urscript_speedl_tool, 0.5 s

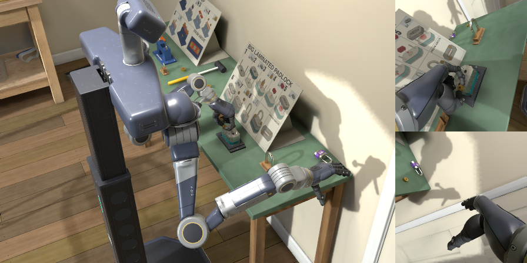R 372 1163 1080, 57 82 -5, 59 -37 71, 96, tips 15 -12 123, 21 106 124, 4 106 125, -13 107 122, -28 104 102. L 48 1290 1551, 0 100 1, -97 0 26, 0, tips 8 -36 107, 27 -56 109, 6 -44 69, -10 -42 62, -22 -40 56. Base. Camera 1346, -3 64 77, 100 5 0

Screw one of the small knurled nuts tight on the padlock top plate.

speedl(in_tool([0.000, 0.000, 0.000, 0.00, 0.00, 0.00]), a=5) # right
rq_move(0) # right
set_thumb([0.000, 0.000, 0.000]) # right
set_index([0.000, 0.000, 0.000]) # right
set_middle([0.000, 0.000, 0.000]) # right
set_ring([0.000, 0.000, 0.000]) # right
set_little([0.000, 0.000, 0.000]) # right
speedl(in_tool([0.000, 0.000, 0.000, 0.00, 0.00, 0.00]), a=5) # left
rq_move(234) # left
set_thumb([0.023, 0.009, -0.001]) # left
set_index([-0.019, -0.013, -0.001]) # left
set_middle([0.000, 0.000, 0.000]) # left
set_ring([0.000, 0.000, 0.000]) # left
set_little([0.000, 0.000, 0.000]) # left
set_base([0.000, 0.000, 0.000])
